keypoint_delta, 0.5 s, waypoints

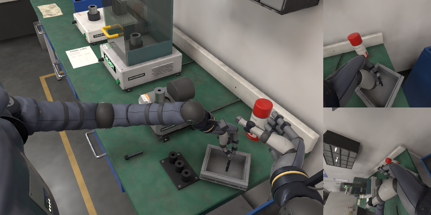R 197 388 401, -48 -8 87, 80 38 47, 96, tips 15 -12 123, 21 106 124, 4 106 125, -13 107 122, -28 104 102. L 232 724 591, 26 91 -33, -80 1 -61, 0, tips 15 -35 124, 16 -55 126, 6 -45 63, -10 -43 56, -22 -42 51. Camera 834, 0 66 75, 100 0 0

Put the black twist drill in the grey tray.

R500500500 L500500500496501497504501503t500504500i500495500m500501501r500500500l500500500
